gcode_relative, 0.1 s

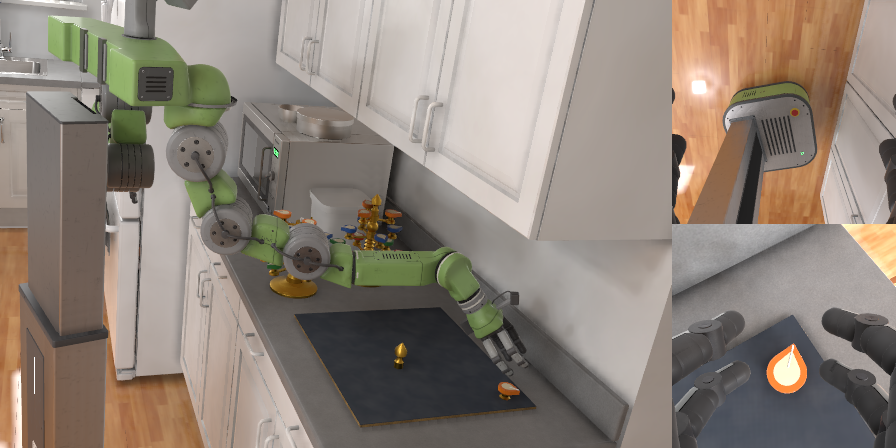R 674 -596 106, 49 -50 -71, -71 -70 0, 46, tips 18 -31 147, 18 31 147, -18 31 147, -18 -31 147. L 164 531 128, 0 0 -100, 98 -21 0, 126, tips 18 74 147, 18 -74 147, -18 -74 147, -18 74 147. Base. Camera -548 -1490 893, 57 74 -35, 81 -57 13

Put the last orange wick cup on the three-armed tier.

T1 G91 G1 X0.3 Y-2.4 Z-9.7 A0.0 B-0.3 C-0.4 S45.8
T2 G91 G1 X0.0 Y-0.3 Z0.1
